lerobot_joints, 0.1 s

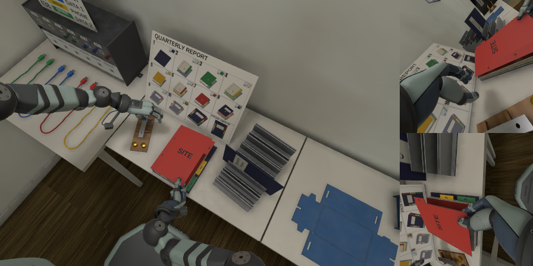R joints 48 14 51 93 -49 70 45, 416 7 60, 88 46 -10, 8 -37 -93, 0, tips 14 33 104, 20 44 106, 6 41 105, -9 36 47. L joints 80 36 34 61 -30 -27 -86, 564 206 97, 14 -27 -95, -47 83 -31, 30, tips 12 -18 104, 20 -61 105, 5 -61 105, -9 -34 55. Torso joints 833. Base. Camera 306 -150 841, 36 22 -91, 48 -88 -2
{"right_j1.pos": 48.5, "right_j2.pos": 13.8, "right_j3.pos": 50.7, "right_j4.pos": 93.2, "right_j5.pos": -49.1, "right_j6.pos": 69.9, "right_j7.pos": 44.8, "right_grip.pos": 0, "right_thumb_x.pos": 13.7, "right_thumb_y.pos": 33.2, "right_thumb_z.pos": 104.3, "right_index_x.pos": 19.8, "right_index_y.pos": 43.8, "right_index_z.pos": 105.6, "right_middle_x.pos": 6.3, "right_middle_y.pos": 40.8, "right_middle_z.pos": 104.8, "right_ring_x.pos": -9.1, "right_ring_y.pos": 36.5, "right_ring_z.pos": 46.6, "left_j1.pos": 80.1, "left_j2.pos": 36.0, "left_j3.pos": 33.5, "left_j4.pos": 61.1, "left_j5.pos": -30.1, "left_j6.pos": -27.2, "left_j7.pos": -86.3, "left_grip.pos": 38, "left_thumb_x.pos": 12.4, "left_thumb_y.pos": -17.7, "left_thumb_z.pos": 104.3, "left_index_x.pos": 19.8, "left_index_y.pos": -60.8, "left_index_z.pos": 105.4, "left_middle_x.pos": 5.2, "left_middle_y.pos": -60.6, "left_middle_z.pos": 105.2, "left_ring_x.pos": -8.6, "left_ring_y.pos": -33.6, "left_ring_z.pos": 55.2, "t1.pos": 833.1, "forward.pos": 0.0, "left.pos": 0.0, "turn_left.pos": 0.0}

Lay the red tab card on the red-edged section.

{"right_j1.pos": 48.4, "right_j2.pos": 14.0, "right_j3.pos": 51.0, "right_j4.pos": 93.5, "right_j5.pos": -48.6, "right_j6.pos": 70.0, "right_j7.pos": 44.7, "right_grip.pos": 0, "right_thumb_x.pos": 13.8, "right_thumb_y.pos": 52.0, "right_thumb_z.pos": 96.3, "right_index_x.pos": 18.2, "right_index_y.pos": 36.4, "right_index_z.pos": 102.2, "right_middle_x.pos": 3.9, "right_middle_y.pos": 32.2, "right_middle_z.pos": 100.3, "right_ring_x.pos": -9.2, "right_ring_y.pos": 36.5, "right_ring_z.pos": 46.6, "left_j1.pos": 80.1, "left_j2.pos": 36.0, "left_j3.pos": 33.5, "left_j4.pos": 61.1, "left_j5.pos": -30.1, "left_j6.pos": -27.2, "left_j7.pos": -86.3, "left_grip.pos": 38, "left_thumb_x.pos": 12.3, "left_thumb_y.pos": -17.7, "left_thumb_z.pos": 104.6, "left_index_x.pos": 19.7, "left_index_y.pos": -60.4, "left_index_z.pos": 105.5, "left_middle_x.pos": 5.2, "left_middle_y.pos": -60.7, "left_middle_z.pos": 105.3, "left_ring_x.pos": -8.6, "left_ring_y.pos": -33.6, "left_ring_z.pos": 55.1, "t1.pos": 833.1, "forward.pos": 0.1, "left.pos": 0.1, "turn_left.pos": 0.0}
